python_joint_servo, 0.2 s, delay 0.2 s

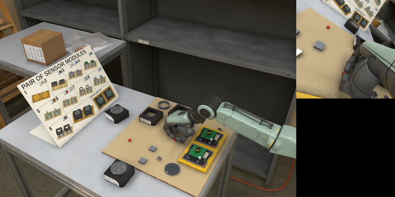R joints 13 7 92 -8 -61 12, 627 -136 12, 3 -1 -100, 91 -41 3, 0, tips 22 43 128, 25 68 130, 8 53 81, -13 48 73. Torso joints 832. Base. Camera 416 696 829, 30 -76 -58, -94 -34 -3
arm.servo_j([0.232, 0.127, 1.611, -0.138, -1.072, 0.216])
arm.gripper.move(0.000)
arm.move_thumb(0.022, 0.043, 0.128)
arm.move_index(0.025, 0.068, 0.130)
arm.move_middle(0.008, 0.053, 0.081)
arm.move_ring(-0.013, 0.048, 0.073)
torso.move(0.832)
base.move(0.000, 0.000, 0.000)

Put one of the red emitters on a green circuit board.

arm.servo_j([0.227, 0.116, 1.687, -0.134, -1.136, 0.207])
arm.move_thumb(0.023, 0.049, 0.126)
arm.move_index(0.026, 0.063, 0.128)
arm.move_middle(0.008, 0.053, 0.077)
arm.move_ring(-0.014, 0.050, 0.069)
